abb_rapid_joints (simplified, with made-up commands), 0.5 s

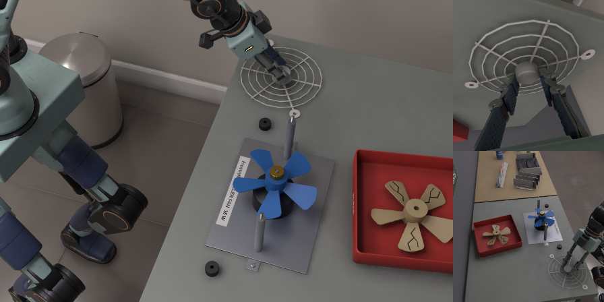R joints -44 23 -2 115 5 8 -5, 460 400 32, 41 38 -83, -68 73 0, 38. Torso joints 257. Base. Camera 822 -453 1018, -29 50 -82, 86 51 0
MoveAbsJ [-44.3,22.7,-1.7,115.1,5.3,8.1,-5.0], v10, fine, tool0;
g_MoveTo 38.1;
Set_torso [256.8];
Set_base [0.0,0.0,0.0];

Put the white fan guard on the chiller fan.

MoveAbsJ [-44.7,21.4,-2.1,114.7,5.2,9.8,-4.7], v30, fine, tool0;
g_MoveTo 29.1;
Set_base [0.2,0.0,0.0];
